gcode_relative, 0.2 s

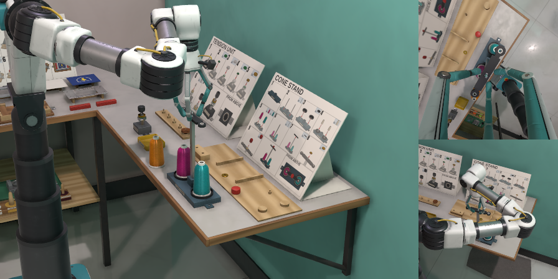R 450 -191 256, 1 -1 -100, -100 -6 -1, 34, tips 0 -26 199, 19 11 199, -18 12 199. Base. Camera -213 -1968 1037, 34 84 -41, 93 -38 0

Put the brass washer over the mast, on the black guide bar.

G91 G1 X0.0 Y0.0 Z0.0 A0.0 B0.0 C0.0 S37.9
M100 (thumb) 0.0 1.0 -0.5
M100 (index) 3.2 1.5 0.0
M100 (middle) -3.6 1.4 0.0
